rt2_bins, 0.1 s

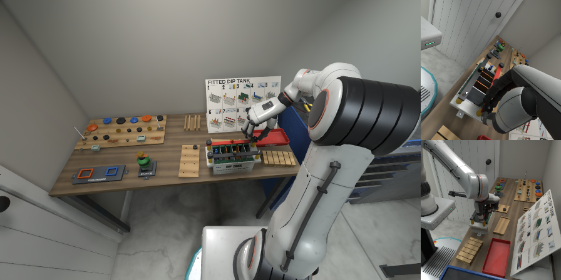R 532 -50 151, -1 2 -100, -10 100 2, 19, tips 21 45 177, 34 85 178, 9 86 178, -14 57 94, -31 56 85. Base. Camera 20 157 710, 66 0 -75, 1 -100 0

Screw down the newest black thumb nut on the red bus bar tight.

0 128 128 128 128 128 127 253 129 136 124 127 124 126 128 124 126 128 128 127 128 128 127 128 128 128
